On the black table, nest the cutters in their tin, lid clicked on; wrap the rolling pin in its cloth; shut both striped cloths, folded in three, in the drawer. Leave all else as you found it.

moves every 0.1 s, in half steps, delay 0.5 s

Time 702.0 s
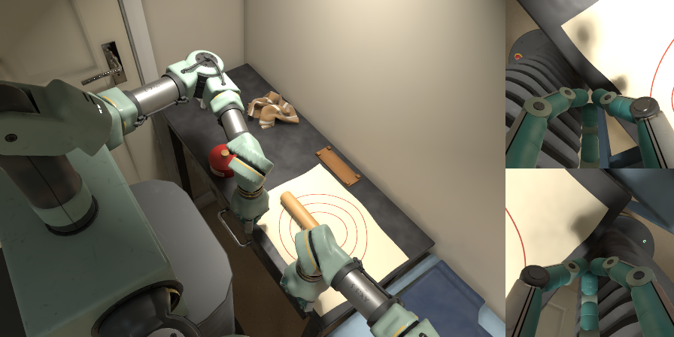C553 R527714322498600500424499435004t500489646i508505646m491505646e561642261 L498714368499600498589502546006t500512647i510495646m490495646e468646431

R500498500499474502500t500494500i506503500m494503500 L497496505497524501500t500506500i505497500m495497500
R500496500501474503500 L497498505497524501500
R500496500499474504500t500494500i505503500m495503500 L497498505497526501500t500505500i505497500m495497500
R500496500499474504500t500496500 L497498505496526502500t500504500
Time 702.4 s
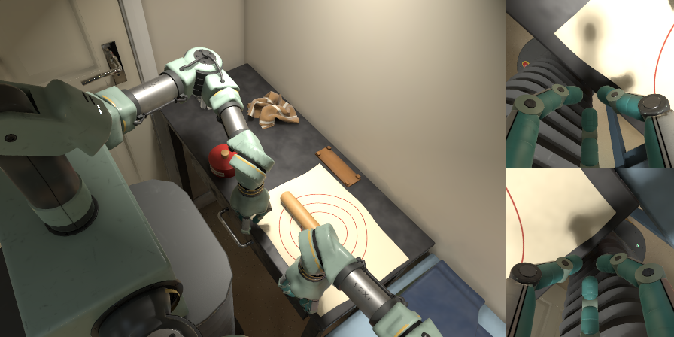C553 R528714322496600499434497425019t500482646i515509646m485509646e561640261 L498714369498600497594503533020t500519647i516491646m484491646e467645432

R501496498501474503500t500495500i505503500m495503500 L497496505496526502500t500505500i505497500m495497500
R500496500501474503500t500496500 L498496506496526502500t500504500
R500498500501474503500t500495500i505503500m495503500 L496496507497526501500t500505500i505497500m495497500
R500498500499474504500t500496500 L496496507497526501500t500504500
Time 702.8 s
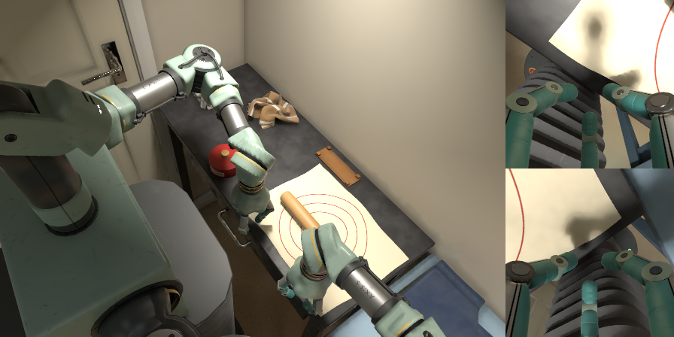C553 R528714322495600499445496417032t500476646i521512646m479512646e561639261 L498714370497600496598504521033t500525647i521488646m479488646e466643433

R500496500499474504500t500495500i505503500m495503500 L497496505497526501500t500505500i504497500m495497500
R500496500499474504500t500496500 L497498505496526502500t500504500i504498500
R500496500501474503500t500495500i505503500m495503500 L497498505496526502500t500505500i504498500m495497500
R500496500501474503500t500496500 L497498505497526501500t500504500i504498500
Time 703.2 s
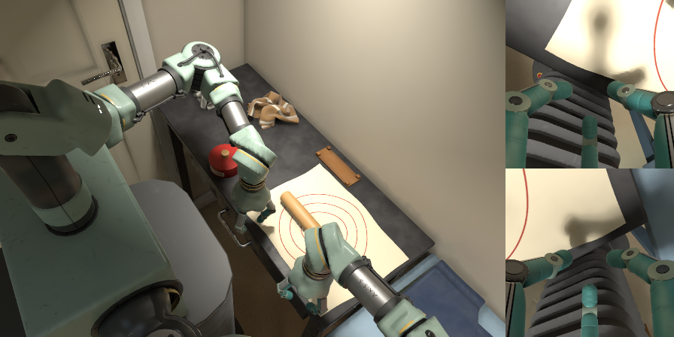C553 R528713321493600498457495410043t500470646i526515646m474515646e561638261 L497714370495600494600506507044t500530647i526485646m474485646e466642433

R498496499501474503500t500495500i505503500m495503500 L497496505497526501500t500505500i504497500m496498500
R500496500499476502500t500496500 L497496505497526501500i504498500m496498500
R500498500499476502500t500495500i504503500m496503500 L498496506496526502500t500505500i505497500m496497500
R500498500499474504500i503502500m497502500 L497498505496526502500m496498500
